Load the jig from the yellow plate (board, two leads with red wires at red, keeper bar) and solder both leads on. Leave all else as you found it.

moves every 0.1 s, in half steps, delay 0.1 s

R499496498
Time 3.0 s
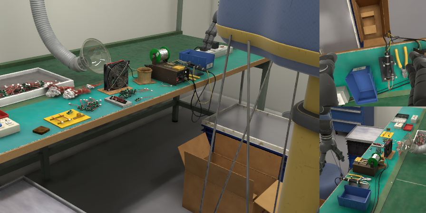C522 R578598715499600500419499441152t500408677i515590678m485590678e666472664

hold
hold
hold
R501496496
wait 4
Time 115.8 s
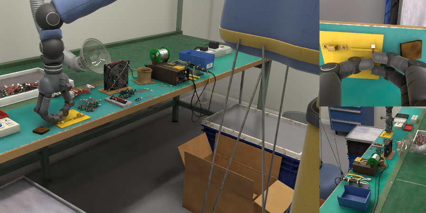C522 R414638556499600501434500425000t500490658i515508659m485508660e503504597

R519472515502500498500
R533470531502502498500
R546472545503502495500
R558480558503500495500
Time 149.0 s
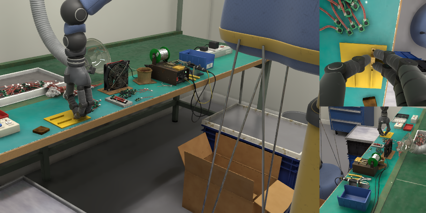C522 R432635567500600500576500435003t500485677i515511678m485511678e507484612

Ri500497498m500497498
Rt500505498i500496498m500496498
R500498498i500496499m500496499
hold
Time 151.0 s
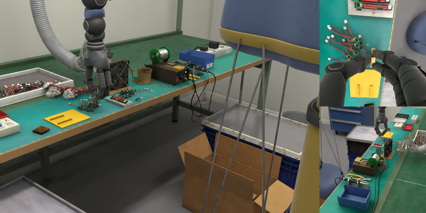C522 R448624588501600499576498435001t500486677i515509678m485510678e521472632

R561504575
R552510563
R540514550500500498500e540520532
R528514534499500496500e532532523
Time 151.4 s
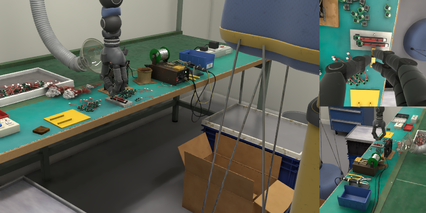C522 R460626604503600497577496436001t500486677i515509678m485510678e534470644

R518510522e525530516
R507504507
hold
hold
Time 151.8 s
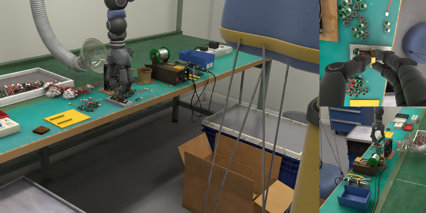C522 R464628610504600497577495436001t500486677i515509678m485510678e539475648

hold
hold
hold
hold
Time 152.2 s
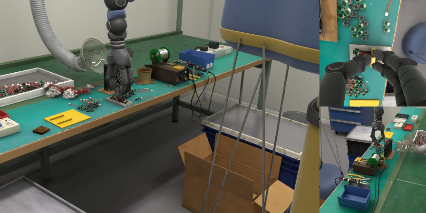C522 R464628610504600497577495436001t500486677i515509678m485510678e539475648

hold
hold
hold
hold
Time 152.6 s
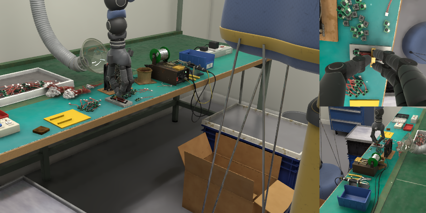C522 R464628610504600497577495436001t500486677i515509678m485510678e539475648

hold
hold
R501500496
R501502494
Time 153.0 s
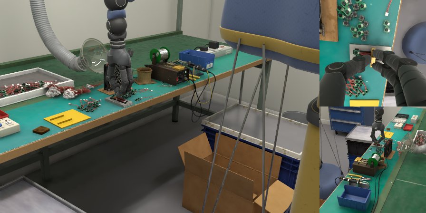C522 R464628610504600497577495436001t500486677i515509678m485510678e539475648

R501504494
hold
R500502498
hold
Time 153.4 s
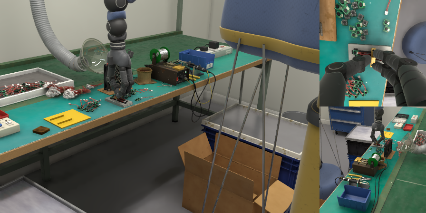C522 R465629609504600497577495436001t500486677i515509678m485510678e539476647

R502500498
R500498498
hold
R500496498
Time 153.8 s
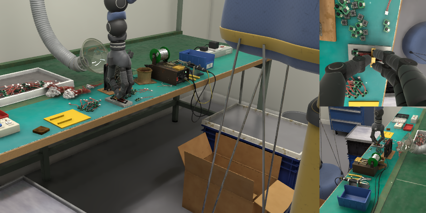C522 R465630609504600497577495436001t500486677i515509678m485510678e539476647

hold
hold
hold
hold
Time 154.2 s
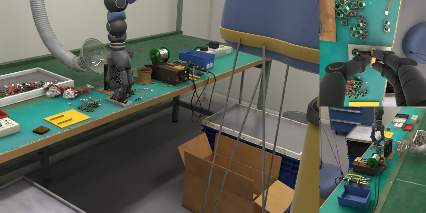C522 R465630609504600497577495436001t500486677i515509678m485510678e539476647

hold
R499498496
R499500496
R502500498
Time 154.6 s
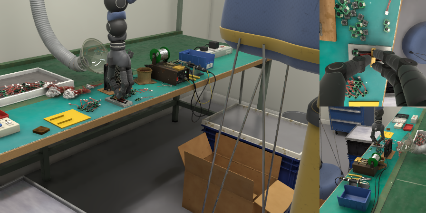C522 R465630609504600497577495436001t500486677i515510678m485510678e539476647

R502502498
hold
R500500498
R500500498
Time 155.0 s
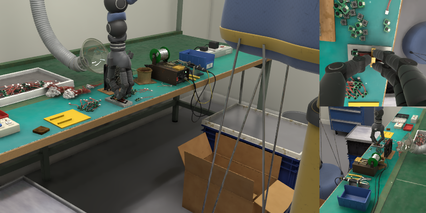C522 R465631609504600497577495436001t500486677i515509678m485510678e539477647

hold
R500502498
hold
R500496498
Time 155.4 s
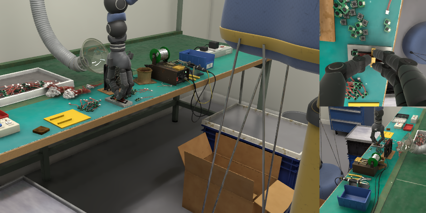C522 R465631609504600497577495436001t500486676i515510678m485510678e538477647

hold
R500498498
hold
hold
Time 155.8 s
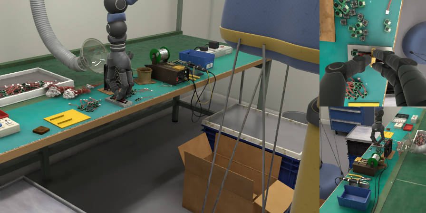C522 R465631609504600497577495436001t500486677i515509678m485510678e539477647

hold
hold
hold
Rt500503499i500498499m500498499
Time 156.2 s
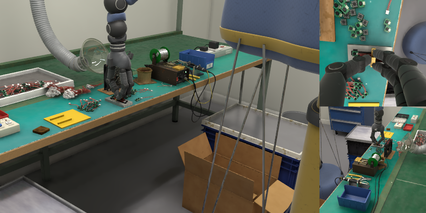C522 R465631609504600497577495436001t500486677i515509678m485510678e539477647

Rt500498500i500503500m500503500
Rt500494500i500509500m500508500
Rt500493500i500509500m500509500
Rt500493500i500508500m500508500
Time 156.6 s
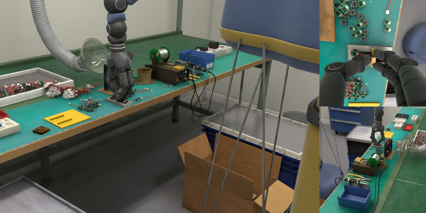C522 R464631609504600497577495436005t500484676i515513678m485513678e539477647

Rt500495500i500504500m500504500
Rt500496500
Rt500499500
hold
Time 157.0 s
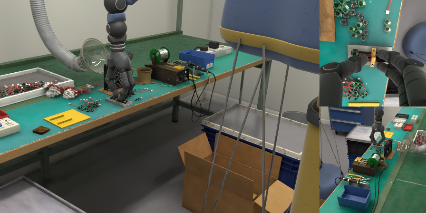C522 R464631609504600497577495436019t500478676i515520678m485520678e539477647

hold
Rt500501501
hold
R501498496
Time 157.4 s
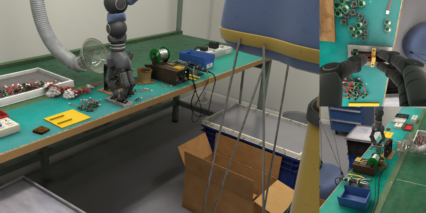C522 R464631609504600497577495436019t500478676i515520678m485520678e539477647

Rt500501500
R502498498
R502494498t500501500
R502486498t500497500i500504500m500504500
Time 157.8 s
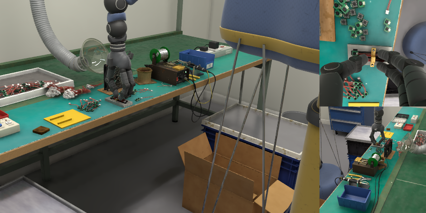C522 R465631609504600497577495436019t500478677i515520678m485520678e539477647

R502470502500504500500t500488500i500512500m500513500
R505456507500510500500t500486500i500513500m500514500
R512440512500518500500m500510500
R519428519500526500500
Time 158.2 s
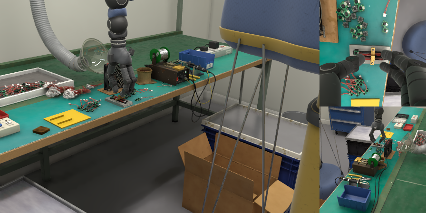C522 R465626610504600497574495433038t500469677i515529678m485530678e541474649

R525424528502530500500
R532432535502532500500e548462533
R546450547502532500500e561472537
R558472558500532500500e573486541
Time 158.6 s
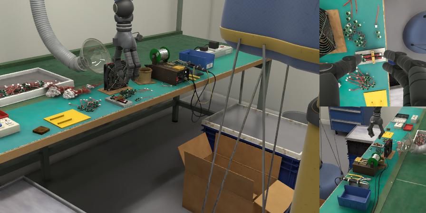C522 R471611617503600497559496419047t500464677i515534678m485534678e551465656

R568488568500534500500
R572494574502534500500
R577496575502532498500
R576496573500532498500e586500533
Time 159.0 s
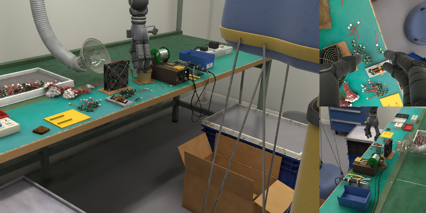C522 R484607631502600497537497407047t500464677i515534678m485534678e569463665

R574498573502532500500e586502529
R577498575502532500500e592504528
R577498575502532500500e587502523
R577498575502532500500
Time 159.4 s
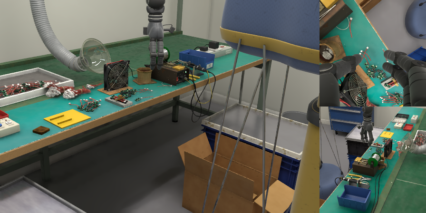C522 R500607648501600497514497401047t500464677i515534678m485534678e588463672

R577498575502532500500
R577498575502532500500
R573496576502532500500e579502510
R571496578502534500500e574502507
